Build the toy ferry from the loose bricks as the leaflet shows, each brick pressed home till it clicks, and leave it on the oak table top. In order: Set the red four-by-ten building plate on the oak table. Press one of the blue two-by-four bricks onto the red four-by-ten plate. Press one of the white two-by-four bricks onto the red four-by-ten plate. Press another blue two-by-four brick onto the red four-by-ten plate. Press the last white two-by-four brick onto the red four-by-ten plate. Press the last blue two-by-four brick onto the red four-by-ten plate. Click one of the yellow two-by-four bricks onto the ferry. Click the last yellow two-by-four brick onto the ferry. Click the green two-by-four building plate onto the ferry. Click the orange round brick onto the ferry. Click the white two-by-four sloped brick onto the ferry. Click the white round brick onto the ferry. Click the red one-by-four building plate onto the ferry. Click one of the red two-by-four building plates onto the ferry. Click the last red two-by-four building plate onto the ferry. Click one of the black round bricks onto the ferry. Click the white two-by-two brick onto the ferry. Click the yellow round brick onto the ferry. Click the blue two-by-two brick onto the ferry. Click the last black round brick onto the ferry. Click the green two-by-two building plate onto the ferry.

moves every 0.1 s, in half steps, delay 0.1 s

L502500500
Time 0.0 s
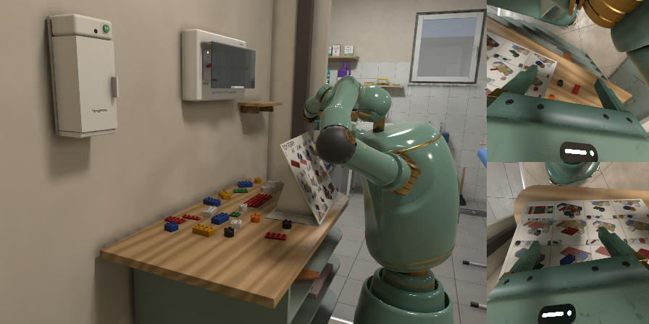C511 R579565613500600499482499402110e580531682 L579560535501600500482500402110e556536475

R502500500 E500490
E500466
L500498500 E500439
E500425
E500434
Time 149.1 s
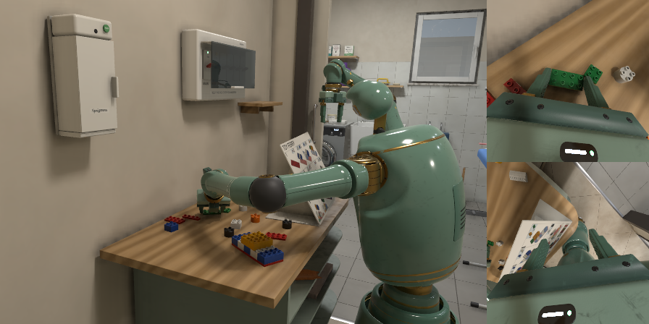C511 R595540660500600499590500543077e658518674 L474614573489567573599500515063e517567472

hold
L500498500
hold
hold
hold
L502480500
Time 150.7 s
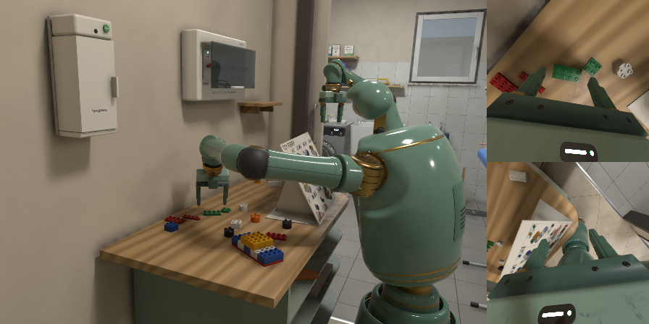C511 R595540660500600500590500543077e658518674 L475607572498599516599500515082e508549501

L504496497475500497500
L502498498486500499500
hold
hold
hold
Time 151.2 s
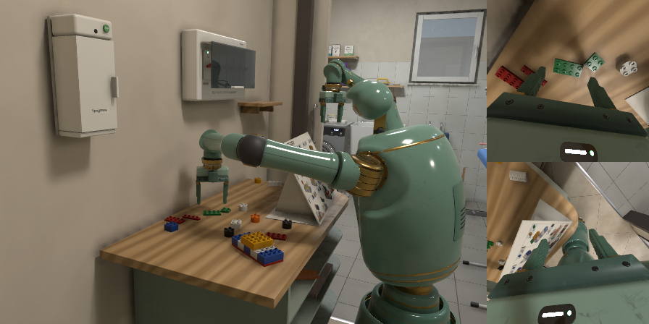C511 R595540660500600500590500543077e658518674 L475607572500600500599500515082e508547508

hold
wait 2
L502512498
L504524497502502500500
L502530500
L502532500
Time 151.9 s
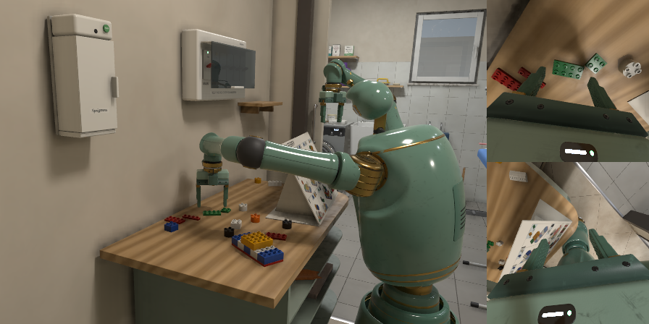C511 R595540660500600499590500543077e658518674 L475611572500600500599500514082e508549508

L502528500
L502524500
L500512500
hold
L502500500
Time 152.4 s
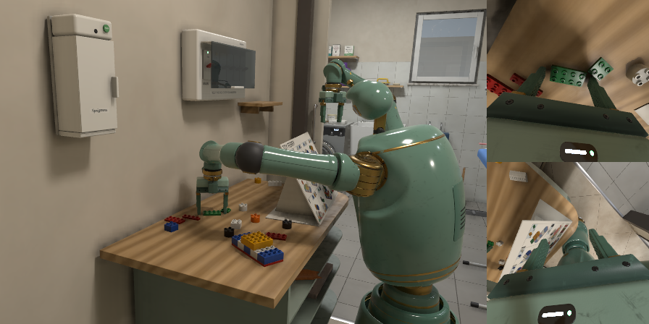C511 R595540660500600499590500543077e658518674 L475616572500600500599500514082e507552508

L502500500500500500460
L502500498500500500460
L502498498500500500460
L500498500500500500490
L500498500500500500490
L502498500500500500490
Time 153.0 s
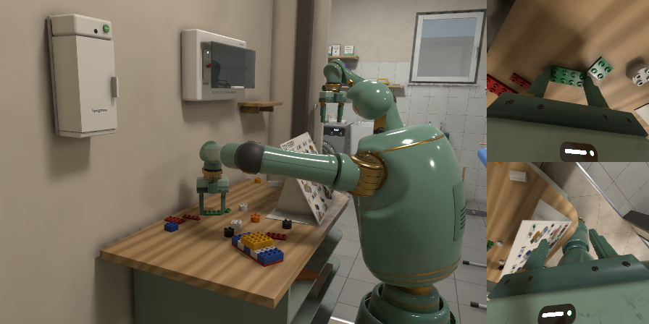C511 R595540660500600499590500543077e658518674 L475616572500600500599500514063e507552508

hold
hold
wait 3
L500478500
L503458495
L512446479
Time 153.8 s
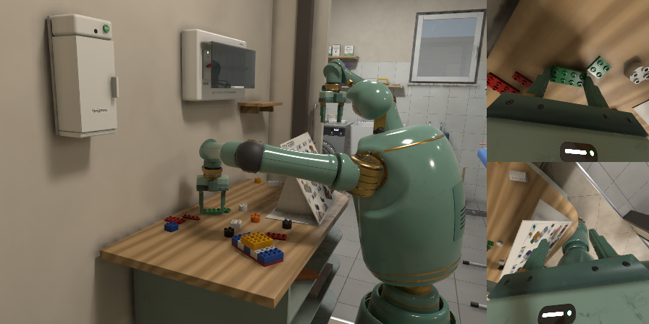C511 R595540660500600499590500543077e658518674 L475612571500600501599500514063e508549507

L521444458e510464457
L534458431
L545474412498500500500
L549486403
L551490401
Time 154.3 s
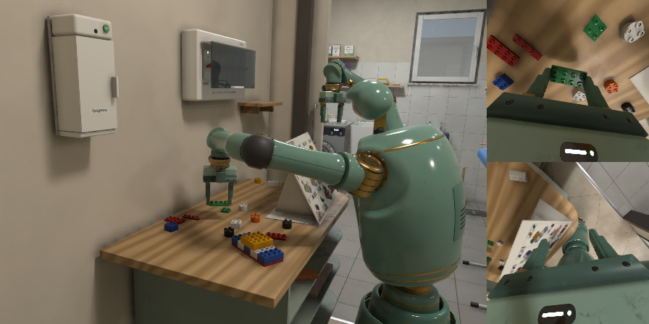C511 R595540660500600499590500543077e658518674 L484602553499600500599501514063e513545486

L550492399
L550492399
L550494399498498498500
L551494401498494498500
L551496403498486498500
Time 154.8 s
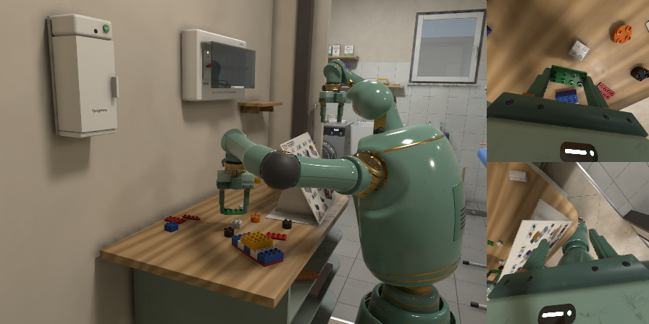C511 R595540660500600499590500543077e658518674 L498601526499600501599501515063e526553459

L551496401498480498500
L551496401500476498500
L553498401498476498500e579568443
L553498401498476498500e588544447
L551500401498476498500e598524449
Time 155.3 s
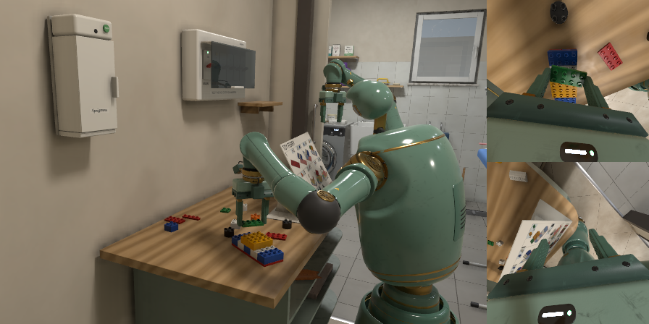C511 R595540660500600499590500543077e658518674 L512600499499600501594500535063e548571442

Re500502500 L548508406498478498500e606506456
L543516415498478498500e604496466
L530524442498480498500e576494480
L515526469498484500500e547494489
L506518489
